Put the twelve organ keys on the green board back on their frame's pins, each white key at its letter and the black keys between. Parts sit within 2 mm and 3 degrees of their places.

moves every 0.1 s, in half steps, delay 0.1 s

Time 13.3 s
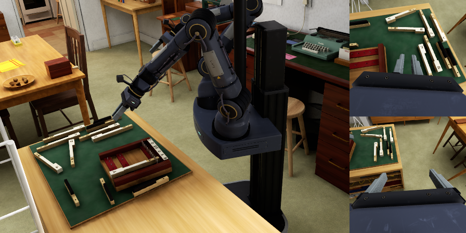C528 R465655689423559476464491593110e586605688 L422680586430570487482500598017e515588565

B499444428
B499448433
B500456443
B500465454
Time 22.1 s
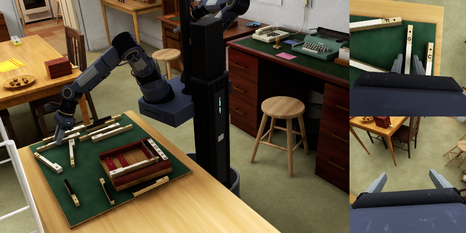C528 R496655803433559544549491587110e571605709 L355709587457587474447500585026e444613603

hold
hold
hold
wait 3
L502480501
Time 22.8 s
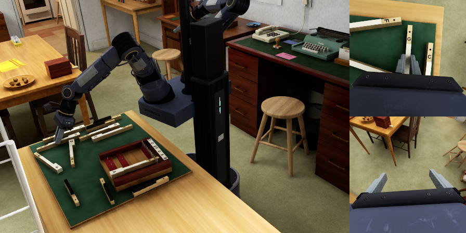C528 R496655803433559544549491587110e571605709 L355709587458587474447500585011e444614603

L502460501
L504436499500496500500
L509424497500490500500
L517430491500482500500
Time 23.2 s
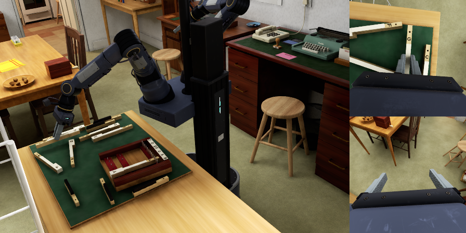C528 R496655803433559545549491587110e571605709 L355702587458587473446500584011e447610606

L527444485500476500500
L535466481500468500500
L540488478500462500500
L540498477500460500500
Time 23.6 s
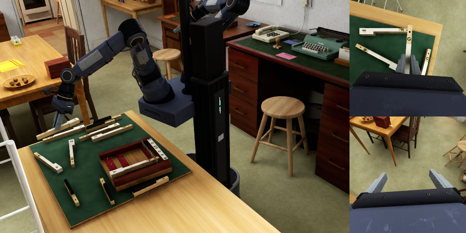C528 R496655803433559545549491587110e571605709 L361690584463587467433500574011e451602613

L543500475500460500500
L543500475499460498500
L542498477498460499500
L540498477500462500500
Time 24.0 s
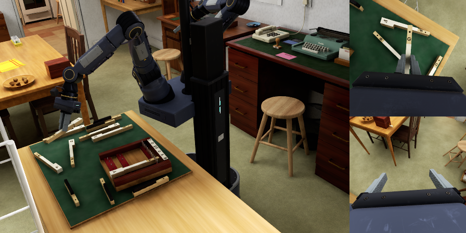C528 R496655803433559545549491587110e571605709 L369690578474587457414500551011e448597620

L543498475500460500500
L543498475500460500500
L542498477500462500500
L542500477500460500500
